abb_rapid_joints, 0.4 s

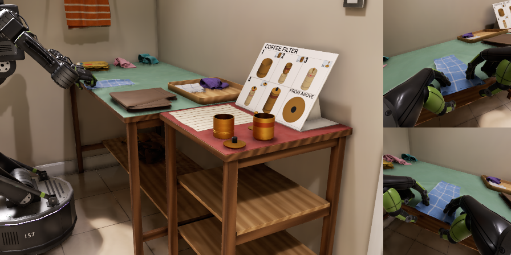R joints 41 34 -84 124 -5 -68 102, 389 15 793, 17 46 -87, 98 0 19, 39, tips 15 20 124, 24 73 125, 7 75 125, -10 40 66, -21 39 60. L joints 42 57 -85 130 -6 -52 106, 393 101 792, 19 -45 -87, -98 -1 -21, 42, tips 15 -20 125, 24 -73 125, 7 -81 127, -10 -40 66, -21 -39 59. Torso joints 379. Base. Camera -53 -2078 1243, 43 85 -31, 89 -46 -1
T_ROB_R: MoveAbsJ [41.0,33.9,-83.7,124.2,-4.9,-67.9,101.8], vmax, fine, tool0;
T_ROB_R: g_MoveTo 38.7;
T_ROB_R: Set_thumb [15.2,20.2,124.1];
T_ROB_R: Set_index [24.0,73.3,124.9];
T_ROB_R: Set_middle [6.5,74.6,125.2];
T_ROB_R: Set_ring [-9.8,40.1,65.9];
T_ROB_R: Set_little [-21.5,39.3,59.6];
T_ROB_L: MoveAbsJ [42.0,57.0,-84.9,129.8,-6.4,-51.6,106.3], vmax, fine, tool0;
T_ROB_L: g_MoveTo 41.9;
T_ROB_L: Set_thumb [15.1,-20.1,124.5];
T_ROB_L: Set_index [24.0,-73.3,125.3];
T_ROB_L: Set_middle [6.8,-80.7,126.9];
T_ROB_L: Set_ring [-9.9,-40.0,66.0];
T_ROB_L: Set_little [-21.0,-39.4,59.4];
Set_torso [379.1];
Set_base [0.0,0.0,0.0];

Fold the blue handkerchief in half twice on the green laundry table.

T_ROB_R: MoveAbsJ [32.5,33.9,-88.2,121.5,-34.6,-65.7,108.4], vmax, fine, tool0;
T_ROB_R: g_MoveTo 38.2;
T_ROB_R: Set_thumb [15.3,20.1,124.1];
T_ROB_R: Set_middle [6.2,74.0,125.1];
T_ROB_R: Set_ring [-9.9,40.1,65.9];
T_ROB_R: Set_little [-21.2,38.7,59.4];
T_ROB_L: MoveAbsJ [28.6,55.7,-83.7,126.7,-40.1,-51.7,117.3], vmax, fine, tool0;
T_ROB_L: g_MoveTo 39.1;
T_ROB_L: Set_thumb [15.3,-20.2,124.5];
T_ROB_L: Set_middle [5.5,-74.9,125.7];
T_ROB_L: Set_little [-21.6,-39.4,59.2];
Set_base [0.2,0.0,0.0];
